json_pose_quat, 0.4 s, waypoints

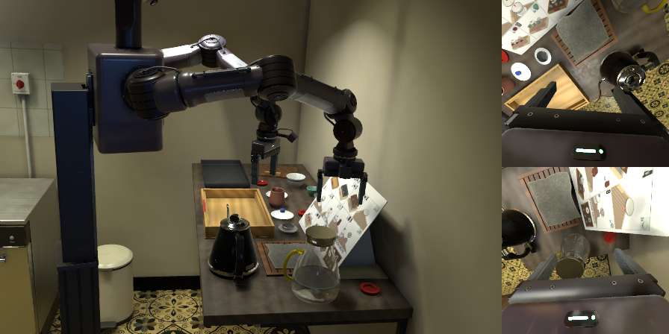R 616 -269 1124, 0 0 -100, 92 -40 0, 110. L 478 -31 1124, 0 0 -100, -80 -61 0, 110. Base. Camera -146 -1393 1640, 37 88 -31, 93 -37 6
{"right": {"position": [0.616, -0.269, 1.124], "rotation": [0.000, 0.837, 0.547, -0.002], "gripper": 0.110}, "left": {"position": [0.478, -0.031, 1.124], "rotation": [0.000, 0.896, -0.444, 0.000], "gripper": 0.110}, "base": [0.000, 0.000, 0.000]}

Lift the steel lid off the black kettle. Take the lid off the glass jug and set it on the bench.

{"right": {"position": [0.618, -0.270, 1.122], "rotation": [0.000, 0.837, 0.547, -0.003]}, "left": {"position": [0.479, -0.031, 1.123], "rotation": [0.001, 0.896, -0.444, -0.001]}, "base": [-0.068, -0.089, 0.099]}
